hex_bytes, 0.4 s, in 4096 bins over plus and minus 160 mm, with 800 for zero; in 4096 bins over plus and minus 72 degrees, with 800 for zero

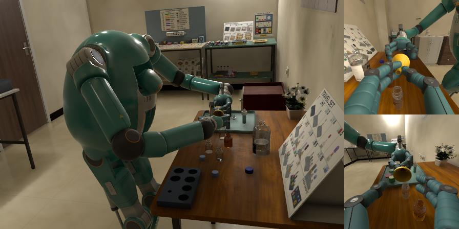R 147 456 1178, 30 20 93, 95 0 -31, 60, tips 0 -39 145, 12 38 147, -12 38 147. L 174 454 1263, -29 12 -95, -95 6 30, 0, tips 0 7 145, 12 -8 146, -12 -8 147. Base. Camera 587, -3 34 94, 100 8 0

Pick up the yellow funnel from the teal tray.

8008008008008008008438008008008008008008008008007FC80287480488E7ACFFF800800800800800800800800800800800800
